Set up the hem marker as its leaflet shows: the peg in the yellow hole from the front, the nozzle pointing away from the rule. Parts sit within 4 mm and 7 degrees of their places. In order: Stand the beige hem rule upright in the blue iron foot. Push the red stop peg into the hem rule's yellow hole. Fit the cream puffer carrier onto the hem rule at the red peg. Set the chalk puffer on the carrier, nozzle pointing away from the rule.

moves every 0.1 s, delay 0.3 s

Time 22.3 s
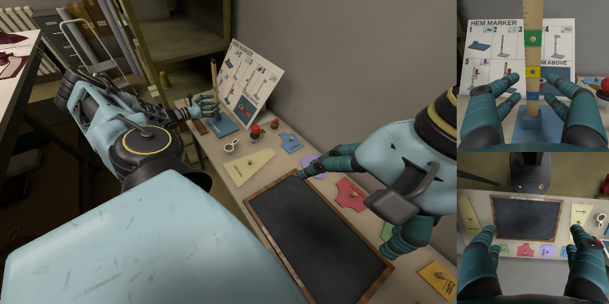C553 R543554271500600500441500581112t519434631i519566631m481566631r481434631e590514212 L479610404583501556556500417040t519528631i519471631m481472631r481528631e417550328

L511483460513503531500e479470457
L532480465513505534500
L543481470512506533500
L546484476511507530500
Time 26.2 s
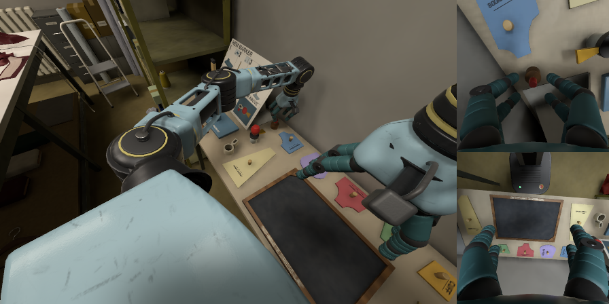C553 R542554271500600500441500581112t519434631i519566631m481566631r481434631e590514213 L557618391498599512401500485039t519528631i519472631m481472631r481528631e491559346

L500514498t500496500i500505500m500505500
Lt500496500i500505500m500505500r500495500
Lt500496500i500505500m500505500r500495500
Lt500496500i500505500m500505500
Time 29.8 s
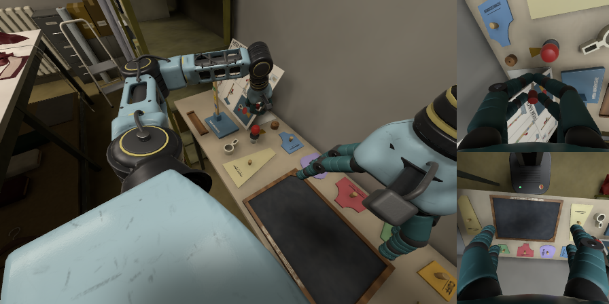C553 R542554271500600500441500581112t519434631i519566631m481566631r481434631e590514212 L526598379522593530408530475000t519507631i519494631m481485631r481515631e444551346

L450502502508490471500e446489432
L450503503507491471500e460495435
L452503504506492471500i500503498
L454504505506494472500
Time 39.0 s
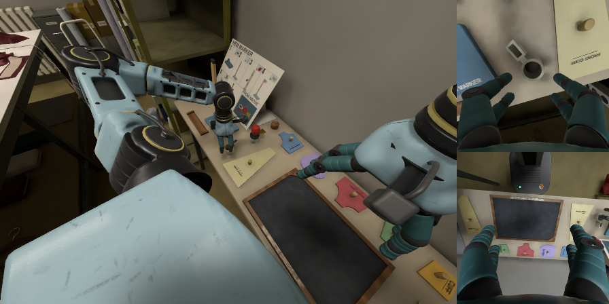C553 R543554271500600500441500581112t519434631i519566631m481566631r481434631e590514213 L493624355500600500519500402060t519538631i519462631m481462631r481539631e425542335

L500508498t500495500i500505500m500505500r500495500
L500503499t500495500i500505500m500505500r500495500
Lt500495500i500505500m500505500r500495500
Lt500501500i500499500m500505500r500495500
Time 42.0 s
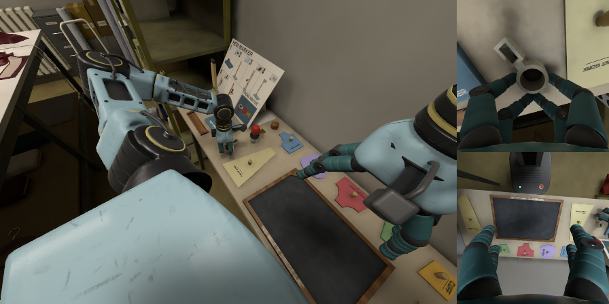C553 R543554271500600500441500581112t519434631i519566631m481566631r481434631e590514213 L493633355500600500519500402040t519528631i519471631m481496631r481507631e427545337

L486461500
L473453501500499500500
L459448504e470468462
L451446506500497500500e469470454
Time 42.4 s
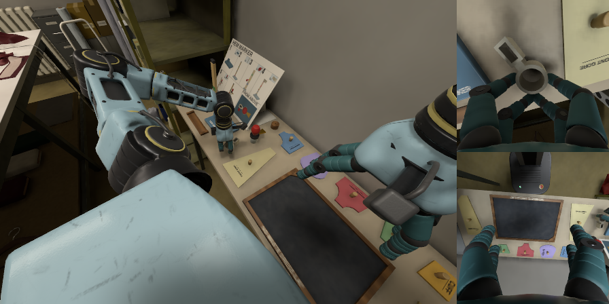C553 R543554271500600500441500581112t519434631i519566631m481566631r481434631e590514213 L493629355500600500519500402038t519526630i519471631m481497630r481506630e426543335

L448445509500490500500
L449443512499480500500
L454439516499471501500
L460436519499463501500
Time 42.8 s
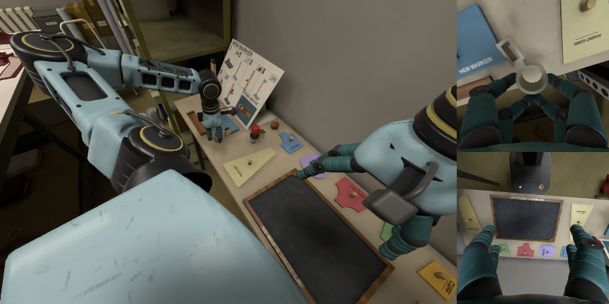C553 R543555271500600500441500581112t519434631i519566631m481566631r481434631e590514213 L481612356500600501520500402038t519526630i519471631m481497630r481506630e416532323

L470433524499456501500
L480432528500452500500
L496433533500449500500
L511436535500450501500
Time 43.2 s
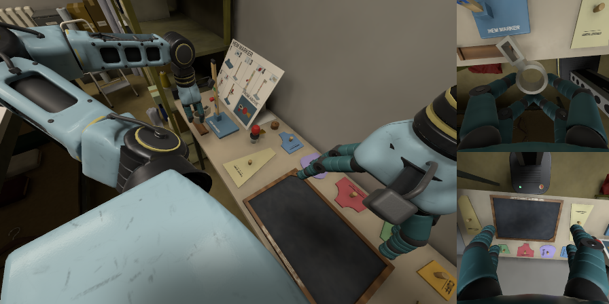C553 R543555271500600500441500581112t519434631i519566631m481566631r481434631e591514213 L464591362501600500550500413038t519526630i519471631m481497630r481506630e410525308

L528443537500457501500
L540451537500466500500
L547463534500479500500
L549473530e549487535
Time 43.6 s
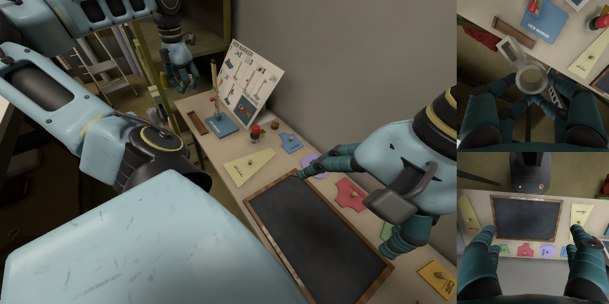C553 R543555271500600500441500581112t519434631i519566631m481566631r481434631e591514213 L461567373500600500590500457038t519526630i519471631m481497630r481506630e415520313

L548485525e548485526
L545494520501499499500e544487519
L531507512
L515516505
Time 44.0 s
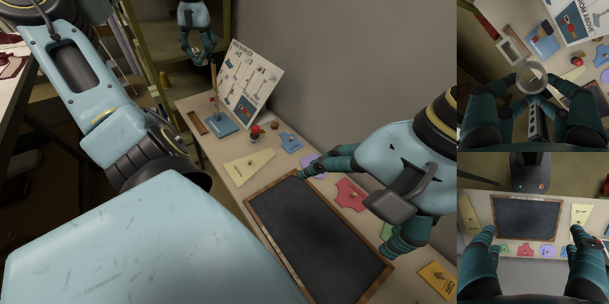C553 R543555271500600500441500581112t519434631i519566631m481566631r481434631e590514212 L475552386499600499599501487038t519526630i519471631m481497630r481506630e430515328

L504514501
hold
hold
hold
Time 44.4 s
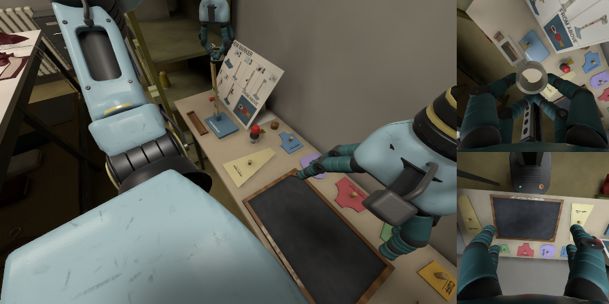C553 R542555271500600500441500581112t519434631i519566631m481566631r481434631e590514213 L487553392499600499599501487038t519526630i519471631m481497630r481506630e441512333

hold
L500501498503498500500
L500502497504495500500
L501502496505494500500
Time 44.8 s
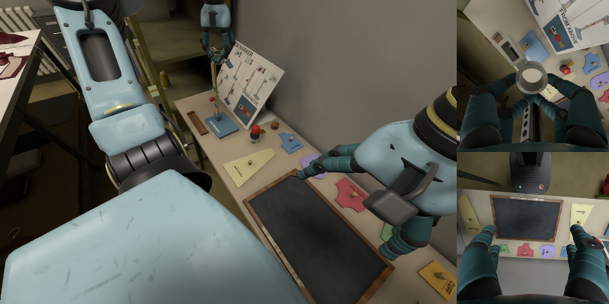C553 R543554271500600500441500581112t519434631i519566631m481566631r481434631e590514212 L488555392500600500599500487038t519526630i519471631m481497630r481506630e441513333

L501501497505494500500
L501502497
L500504498
L500506498
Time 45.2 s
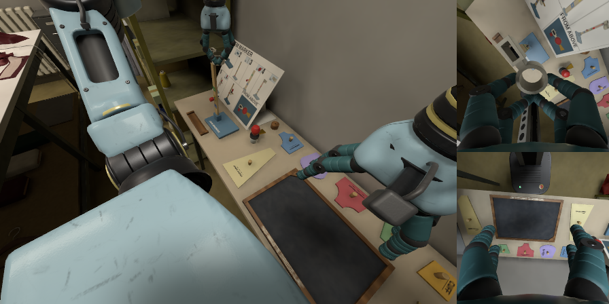C553 R543554271500600500441500581112t519434631i519566631m481566631r481434631e590514212 L488555392500600503600500492038t519526630i519471631m481497630r481506630e439514332

L500507499
L500508498
L500508498
L499505498
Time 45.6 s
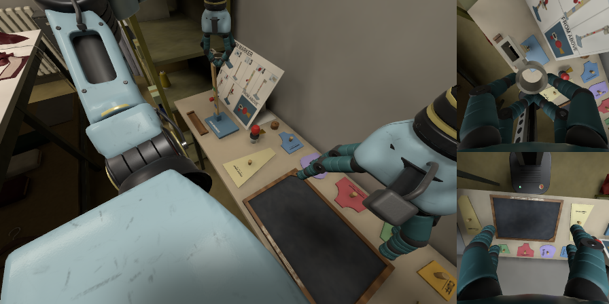C553 R543555271500600500441500581112t519434631i519566631m481566631r481434631e590514213 L488557392500600506600501495038t519526630i519471631m481497630r481506630e437514332

L499502498
hold
L500499498
hold
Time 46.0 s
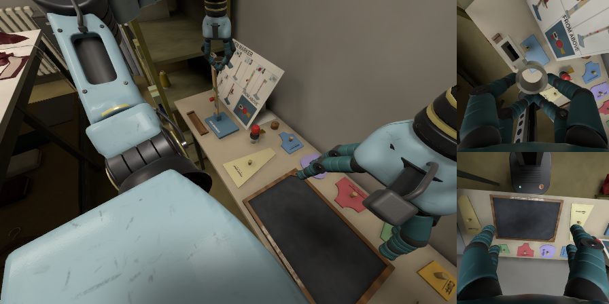C553 R543554271500600500441500581112t519434631i519566631m481566631r481434631e590514213 L488560392499600506600501495038t519526630i519471631m481497630r481506630e437515332

L500500499
L500508499500499500500
L501518499500499501500
L501532499
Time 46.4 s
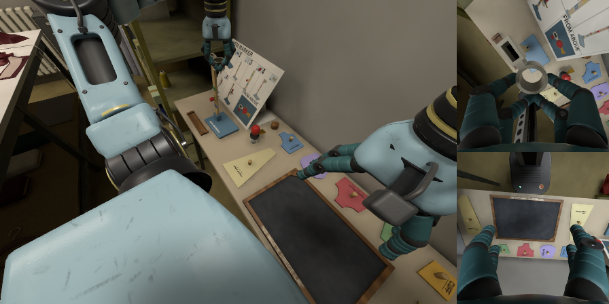C553 R543554271500600500441500581112t519434631i519566631m481566631r481434631e590514213 L488560392500600506600501495038t519526630i519471631m481497630r481506630e437515332

L501544499
L501551498e495516506
L500553498e496515506
L500548498
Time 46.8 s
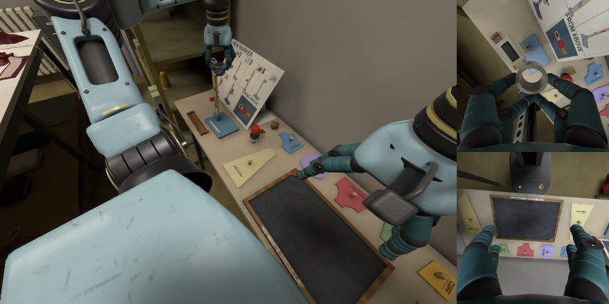C553 R543554271500600500441500581112t519434631i519566631m481566631r481434631e590514213 L489566392498600506600502496038t519526630i519471631m481497630r481506630e436517334

L500542497
L500532498
L499523498
L499513498
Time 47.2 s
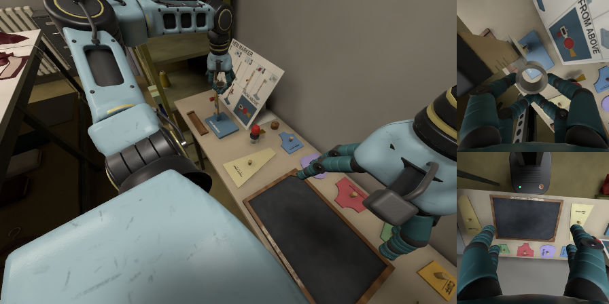C553 R543555271500600500441500581112t519434631i519566631m481566631r481434631e590514212 L489585392498600506600502496038t519526630i519471631m481497630r481506630e435523336

L500507498
hold
hold
hold
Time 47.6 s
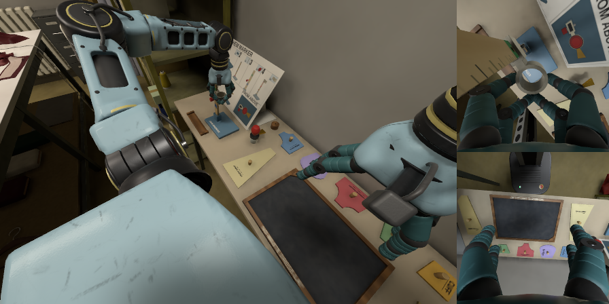C553 R543555271500600500441500581112t519434631i519566631m481566631r481434631e590514212 L489595392498600506600502496038t519526630i519471631m481497630r481506630e434526337

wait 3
L499498498
hold
hold
L499499499
hold
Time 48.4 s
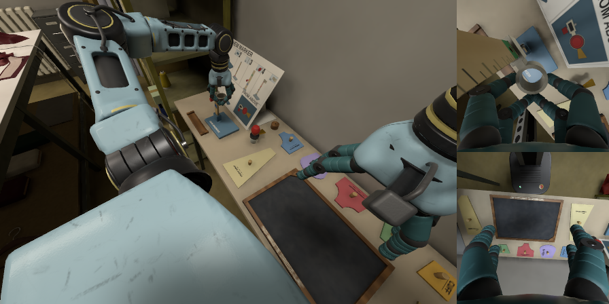C553 R543555271500600500441500581112t519434631i519566631m481566631r481434631e590514212 L489596392499600506600502496038t519526630i519471631m481497630r481506630e434527337

hold
Lt500483495i500530489m500525484r500475485
L500498497t500495499i500509498m500508496r500492496
Lt500501500i500499500m500499500r500501500
Lt500503500i500497500m500497500r500503500
